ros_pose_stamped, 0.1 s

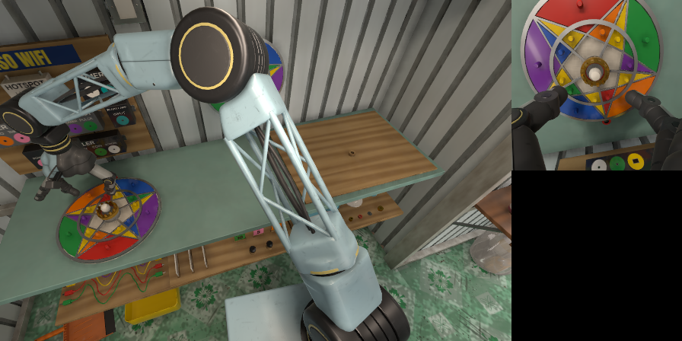R 536 593 145, 0 6 -100, 12 99 6, 80, tips 0 -53 175, 30 125 157, 0 50 178, -30 123 158. Base. Camera 17 189 724, 65 -13 -75, -19 -98 0
pose: {position: {x: 0.5364, y: 0.5929, z: 0.1447}, orientation: {x: -0.058, y: -0.998, z: -0.028, w: 0.001}}
gripper: {position: 0.0797}
thumb: {thumb_x: 0.0000, thumb_y: -0.0525, thumb_z: 0.1753}
index: {index_x: 0.0303, index_y: 0.1246, index_z: 0.1571}
middle: {middle_x: 0.0000, middle_y: 0.0505, middle_z: 0.1776}
ring: {ring_x: -0.0303, ring_y: 0.1235, ring_z: 0.1582}
base: {forward: 0.0000, left: 0.0000, turn_left: 0.000}

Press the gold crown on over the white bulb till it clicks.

pose: {position: {x: 0.5364, y: 0.5931, z: 0.1664}, orientation: {x: -0.058, y: -0.998, z: -0.027, w: 0.003}}
gripper: {position: 0.0804}
thumb: {thumb_x: 0.0000, thumb_y: -0.0530, thumb_z: 0.1753}
index: {index_x: 0.0303, index_y: 0.1236, index_z: 0.1574}
middle: {middle_x: 0.0000, middle_y: 0.0512, middle_z: 0.1776}
ring: {ring_x: -0.0303, ring_y: 0.1245, ring_z: 0.1562}
